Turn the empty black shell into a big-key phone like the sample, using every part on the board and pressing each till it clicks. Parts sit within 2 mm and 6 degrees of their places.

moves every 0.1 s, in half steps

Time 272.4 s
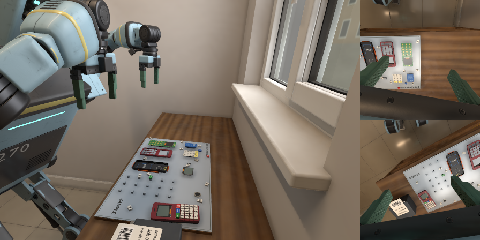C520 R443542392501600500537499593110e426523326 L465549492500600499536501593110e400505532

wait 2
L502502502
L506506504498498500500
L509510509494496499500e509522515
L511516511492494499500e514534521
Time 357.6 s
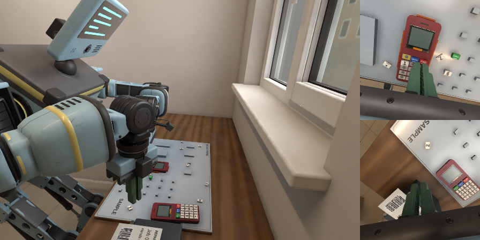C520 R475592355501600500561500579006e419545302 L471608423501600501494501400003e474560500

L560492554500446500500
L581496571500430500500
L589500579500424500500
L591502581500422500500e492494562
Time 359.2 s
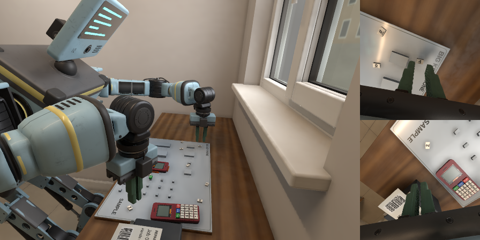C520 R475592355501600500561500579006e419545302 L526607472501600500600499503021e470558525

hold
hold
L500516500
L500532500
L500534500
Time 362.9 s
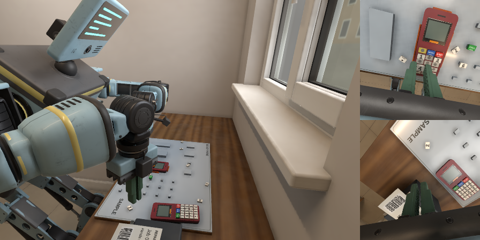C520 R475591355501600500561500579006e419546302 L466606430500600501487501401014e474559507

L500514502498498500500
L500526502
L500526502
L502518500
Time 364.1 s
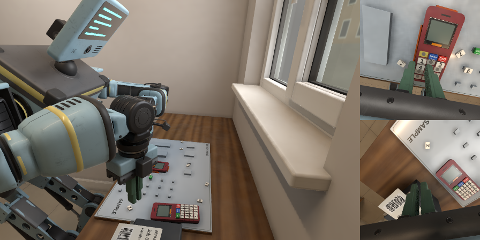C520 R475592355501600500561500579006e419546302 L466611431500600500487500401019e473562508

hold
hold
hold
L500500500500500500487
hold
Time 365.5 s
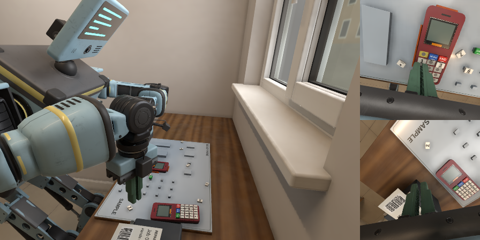C520 R475591355501600500561500579006e419546302 L466611431500600500487500401003e473562508

L502478500500496500500
L508476498500480500500
L514482499500460500513
L524492499500432500500
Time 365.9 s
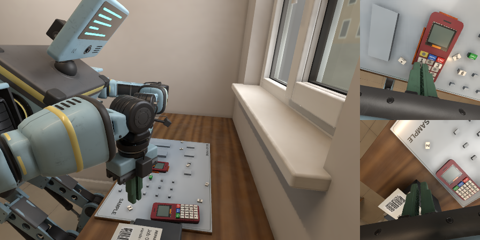C520 R475592355501600500561500579006e419546302 L468607430500600500502500400003e473560508

L532498499500410502500e500496500
L536500499500400502500
L538500499502398500500
L536500499502396500500
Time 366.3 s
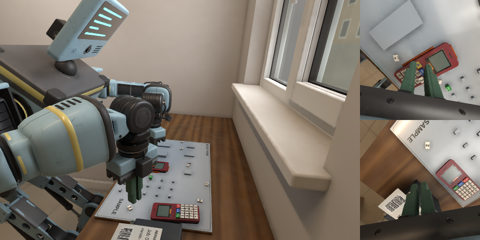C520 R475591355501600500561500579006e419546302 L475607430500600500567500426016e473560507

L534500499500398500500
L536502497500398500500e500500498
L536502497500398500500e500498496
L536500497500398500500e500500494
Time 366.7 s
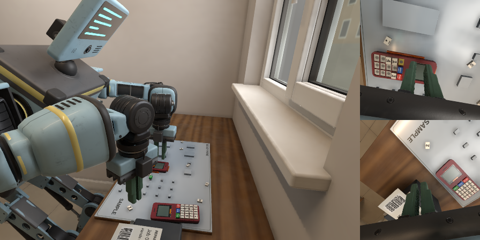C520 R475591355501600500561500579006e419546302 L483607430500600500600500493016e473561506

L538500499500398500500e500502494
L538500499500398500500e500502494
L536500499500398500500e500502492
L536502499500398502500e500502490
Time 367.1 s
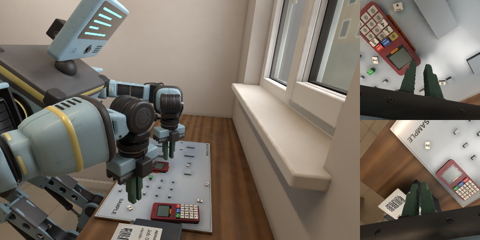C520 R475592355501600500561500579006e419545302 L491607430500600499577500564016e473561505

L536502499500398500500e500502488
L536500499500398500500e500502488
L536500499500398500500e500504488
L536500499500398500500e503500482
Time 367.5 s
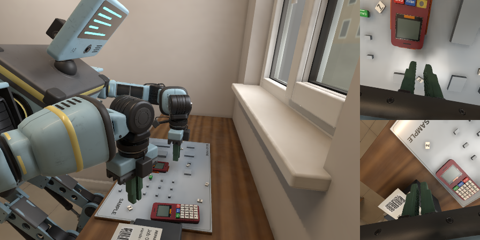C520 R475592355501600500561500579006e419545302 L499607429500600499511501599016e473562502

L536500497502398500500e501500482
L536500497502398500500e499500484
L534502499500402500500e501500482
L528502499500422500500
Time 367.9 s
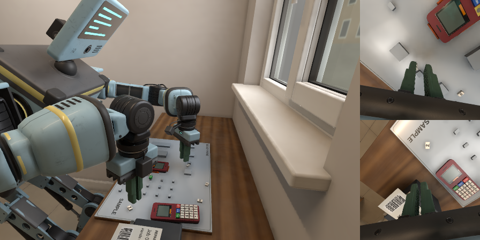C520 R475591355501600500561500579006e419545302 L507607429500600500441500581016e474562498

L520500501500444500500
L510500500500472500500
hold
hold
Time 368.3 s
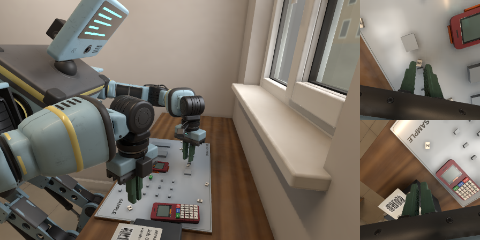C520 R475592355501600500561500579006e419545302 L510607429500600500422500563016e473562497

hold
L500516500
L500532500502500498500
L500534500
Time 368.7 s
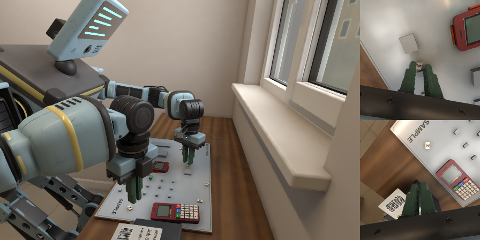C520 R475592355501600500561500579006e419545302 L510612429501600501422500563016e473564497

L500524498500500500500
L500512500
hold
hold
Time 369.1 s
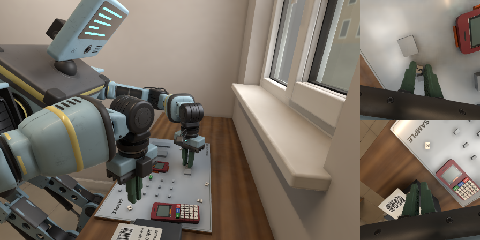C520 R475592355501600500561500579006e419545302 L510614429501600500422500563016e473565497

L500500500500500500492
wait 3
L500500500500500500497
hold
hold
L500482500
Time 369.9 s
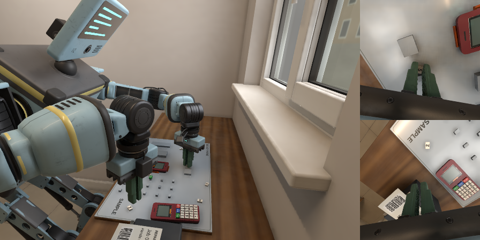C520 R475592355501600500561500579006e419545302 L510614429501600500422500563009e473565497

L498466500500502500500
L490464498500518500500
L478476499500540500500
L460488498500568500500e501490520
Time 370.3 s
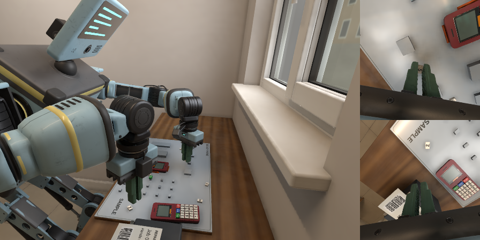C520 R475592355501600500561500579006e419545302 L507607429501600501432500573009e473563498

L448496498498588500500e501494522
L442498498500598500500e499500522
L440498498500602500500e499500516
L442498498500600502500e499498514
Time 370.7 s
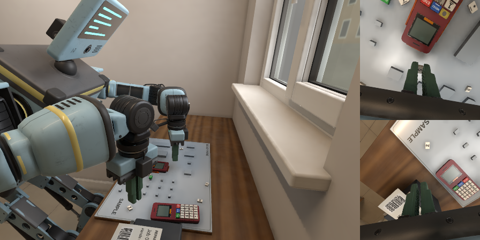C520 R475592355501600500561500579006e419545302 L495607428501600500495500600009e473562502

L442498498500600502500e500500512
L442498498500602500500e500500510
L442498498500602500500e500500506
L442498496502600500500e500498502
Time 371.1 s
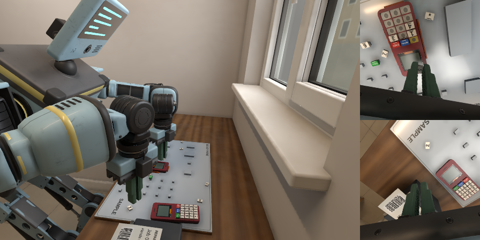C520 R475592355501600500561500579006e419545302 L483606428501600500565500576009e473562505

L440498496502600500500e500498498
L442498496500600500500e500498498
L444498498500596500500e500498496
L456498498500578500500e500496494
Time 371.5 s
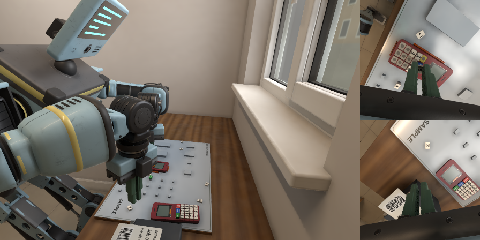C520 R475592355501600500561500579006e419545302 L470606427501600500599499513009e473561504

L470498499500554500500e500498494
L484500499500528502500e500500496
hold
hold
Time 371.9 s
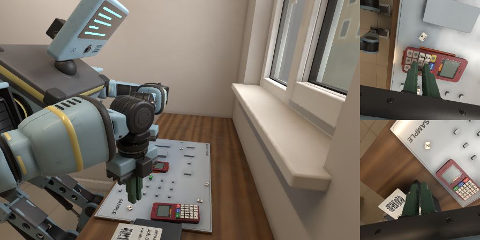C520 R475592355501600500561500579006e419545302 L466606427501600500599499487009e473561504

hold
L500512500
L500524500
L502526500
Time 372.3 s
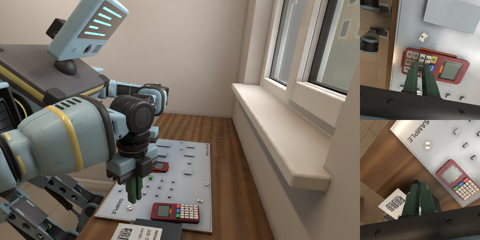C520 R475592355501600500561500579006e419545302 L466609427500600500599500488009e473563504

L502518500
L500510500
L500504500500500498505
hold
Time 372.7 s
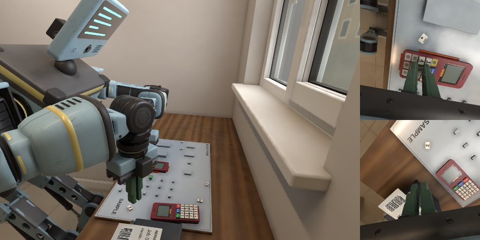C520 R475592355501600500561500579006e419545302 L466611427500600500599500488009e473564504

L500500500500500500500
hold
hold
L500496500
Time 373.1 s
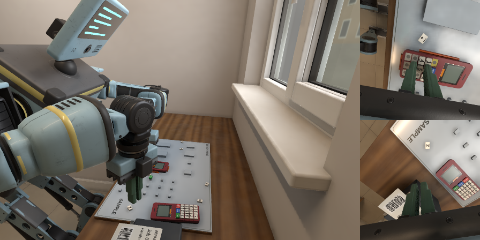C520 R475592355501600500561500579006e419545302 L466611427501600500599499488014e473564504

L500494500
L500494500
hold
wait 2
L500500500500500500492
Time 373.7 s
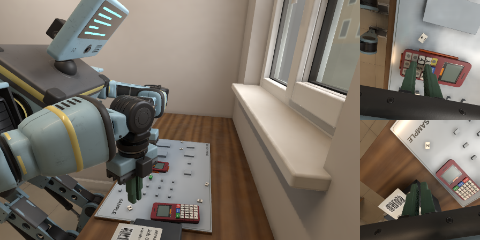C520 R475592355501600500561500579006e419545302 L466610427501600500599499488014e473564504

hold
hold
hold
L500502500
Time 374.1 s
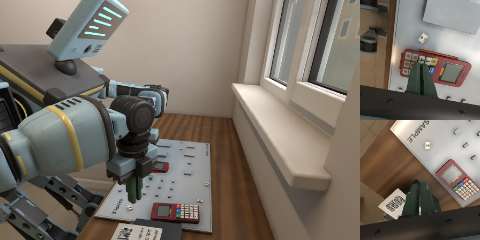C520 R475592355501600500561500579006e419545302 L466610427501600500599499488003e473563504

L500506500
L500508500
L500508500
L500506500
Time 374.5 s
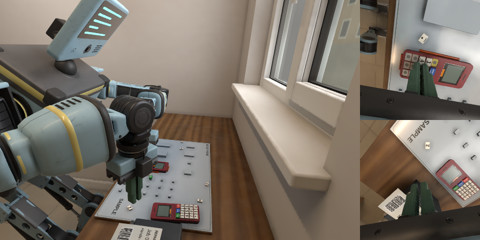C520 R475591355501600500561500579006e419545302 L466611427501600500599499488003e473564504

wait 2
L500492500
L500478502502496500500
L500476508500480500500
L499484516500458500516
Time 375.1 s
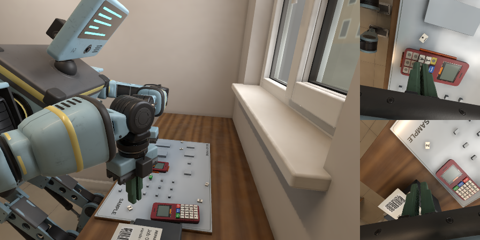C520 R475592355501600500561500579006e419545302 L466608428501600500600499494003e473563504

L499494528500430500500e499496528
L497498536500408500500
L496502542500398500500
L496502542500398500500
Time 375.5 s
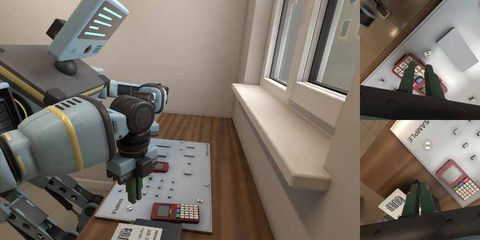C520 R475592355501600500561500579006e419545302 L465607435501600500585499553019e473563511

L499502532500418500500
L499502522500442500500
L500502510500470500500
hold
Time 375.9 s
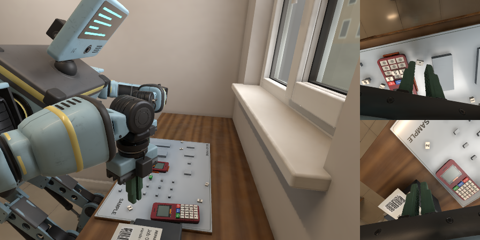C520 R475591355501600500561500579006e419545302 L465608440501600500553499585019e471565516

L500500500
hold
L500502500
L500516500e500500504
L500530502
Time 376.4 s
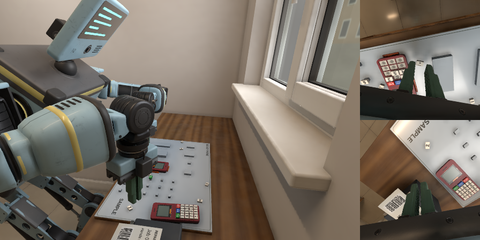C520 R475592355501600500561500579006e419546302 L465609440501600500553499585019e471565516

L500530502
L500522500
L500514500
hold
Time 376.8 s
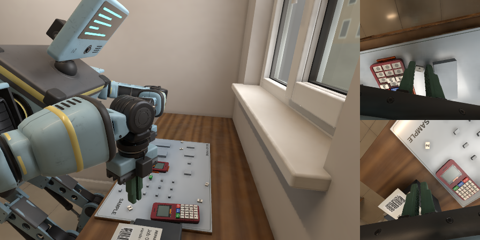C520 R475591355501600500561500579006e419546302 L465614440501600500553499585019e471567517

hold
L500500500500500500491
hold
hold
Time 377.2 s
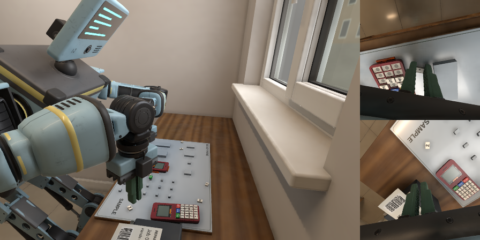C520 R475592355501600500561500579006e419546302 L465614440501600500553499585014e471567517

hold
L500500498500500500495
hold
L500500500
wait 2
L500482500
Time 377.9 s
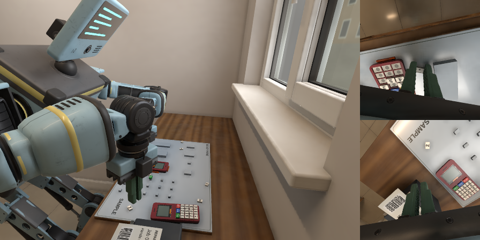C520 R475592355501600500561500579006e419546302 L465614440501600500553499585014e471567517

L500464500500502500500
L498466498500520500500
L498478494500542502500
L496488492500570502500
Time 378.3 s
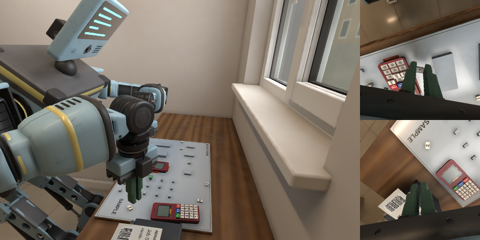C520 R475591355501600500561500579006e419546302 L465608440500600500565500576014e472564516

L496494488500592500500
L494498488500602500500e503492486
L494498488500604500500e503490486
L494498488500606500500e502492488
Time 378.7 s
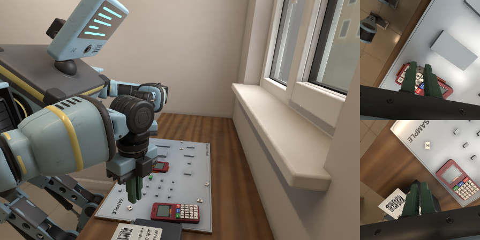C520 R475591355501600500561500579006e419545302 L464607437500600500599500514014e472563513

L494498488500606500500e503496486
L494498488500606500500e503494486
L494498488500608500500e503494486
L496496488498606500500e502492488
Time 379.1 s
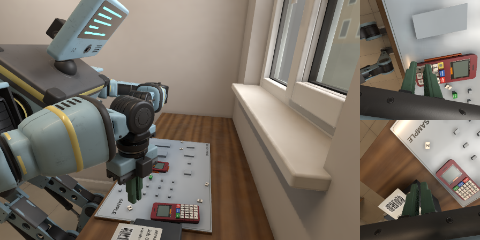C520 R475592355501600500561500579006e419545302 L463607435500600501579500439014e473561511

L496496488498604500500e502494488
L494498488500606500500e503494486
L494498488500602500500
L496498490500584500500
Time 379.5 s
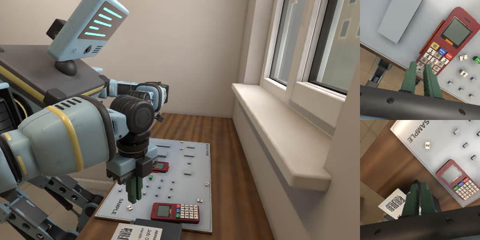C520 R475591355501600500561500579006e419546302 L462606432500600501524501403014e473560508

L496500494500558500500
L498500498500530500500
hold
hold
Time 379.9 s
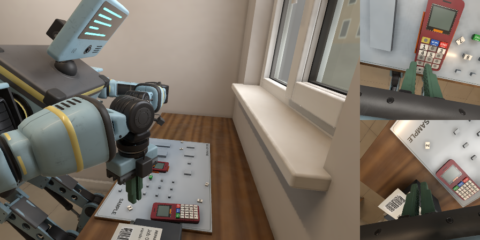C520 R475591355501600500561500579006e419546302 L461606431500600501488501401014e473560507

L500514500500500500500
L502528500
L502528500
L500518500498500500500
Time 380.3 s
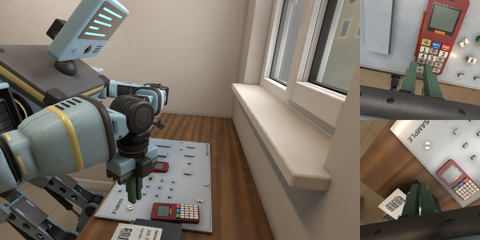C520 R475592355501600500561500579006e419546302 L461610431500600501487501401014e473563507

L500510500
L500506500500500500515
L500502500500500500505
hold
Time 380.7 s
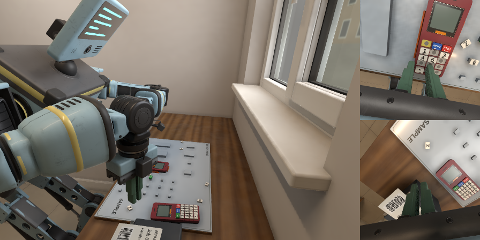C520 R475592355501600500561500579006e419546302 L461612431500600500487500401019e473564508

hold
hold
L500494500
L500490500
L500492500
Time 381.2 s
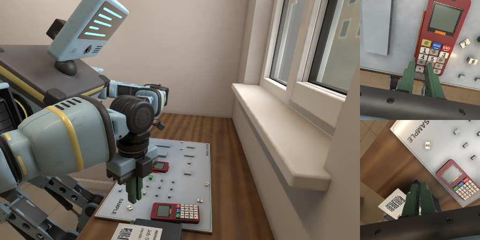C520 R475592355501600500561500579006e419546302 L461611431500600500487500401019e473563508

hold
hold
L500500498500500500487
hold
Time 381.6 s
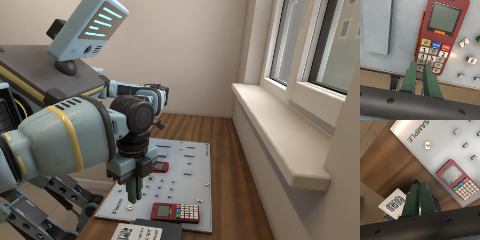C520 R475592355501600500561500579006e419546302 L461610431500600500487500401014e473563508

L500500500
hold
hold
L500504500
L500506500
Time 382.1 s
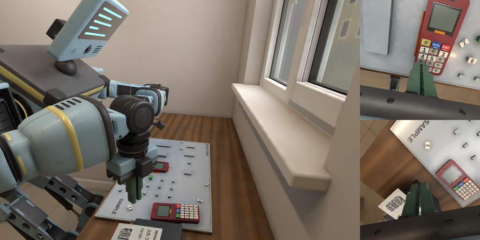C520 R475592355501600500561500579006e419546302 L461610431500600500487500401003e473563508

L500508500
L500506500
L500506500
hold
hold
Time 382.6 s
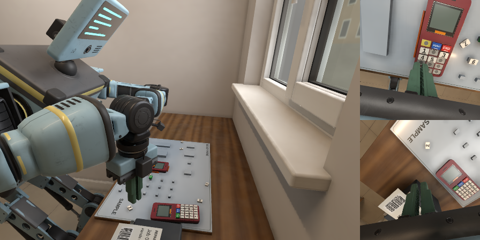C520 R475591355501600500561500579006e419546302 L461611431500600500487500401003e473564508

L498490500
L502478502500498500500
L516476511500482500500
L533482525500462500518e497486526
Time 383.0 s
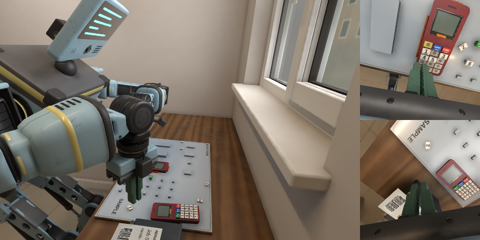C520 R475592355501600500561500579006e419546302 L463607433500600500496500400003e473562508

L554492542500434500500e494488546
L570498555500414500500e490496558
L580502563500404500500e488502560
L582502563500402500500e486502556
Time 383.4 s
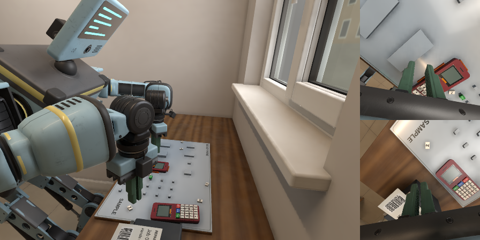C520 R475592355501600500561500579006e419545302 L479607444500600500557500418021e471561520

L580502561500402500500e486500548
L580500561500402500500e486498542
L580502563502402500500e489498534
L578502561502408500500e491498526
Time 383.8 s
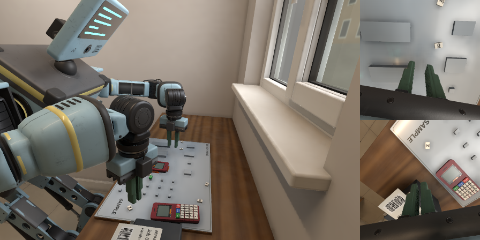C520 R475592355501600500561500579006e419545302 L496607457500600500597500476021e468561529

L562500548500426500500e493498518
L543500532500448498500
L521500515500472498500
hold
